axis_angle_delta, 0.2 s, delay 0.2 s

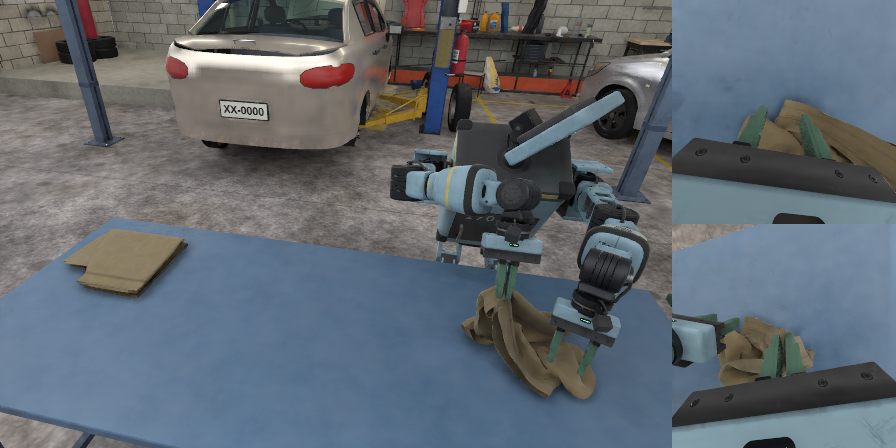R 674 -83 1028, 41 0 -91, -1 -100 0, 6. L 744 53 927, 27 -12 -96, -38 -93 1, 46. Base. Camera 1403 -312 1588, -84 -16 -51, -20 98 2

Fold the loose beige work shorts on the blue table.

right position: 0.0 0.0 0.1; gripper: 0.7
left position: 0.2 -0.9 -5.4; rotation: 0.11 -0.43 0.89 1.1
base: 0.0 0.0 0.0
